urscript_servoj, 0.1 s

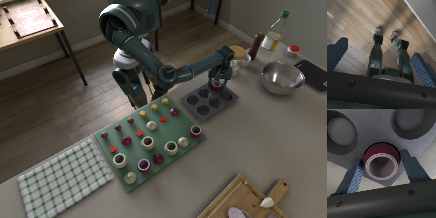R joints 68 21 -72 77 -112 95 -51, 524 -96 948, 0 0 -100, -97 -23 0, 65. L joints 126 43 -96 108 120 -99 66, 380 163 1230, 0 0 -100, 0 -100 0, 110. Torso joints 469. Base. Camera 556 -894 1748, -23 54 -81, 92 39 0
servoj([1.1864, 0.3626, -1.2526, 1.3510, -1.9595, 1.6592, -0.8887]) # right
rq_move(104) # right
servoj([2.1918, 0.7516, -1.6793, 1.8930, 2.1019, -1.7285, 1.1591]) # left
rq_move(0) # left
set_torso([0.469])
set_base([0.000, 0.000, 0.0000])

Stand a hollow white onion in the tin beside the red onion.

servoj([1.2162, 0.3750, -1.2369, 1.3787, -1.9346, 1.6979, -0.8773]) # right
servoj([2.1924, 0.7521, -1.6791, 1.8943, 2.1022, -1.7283, 1.1599]) # left
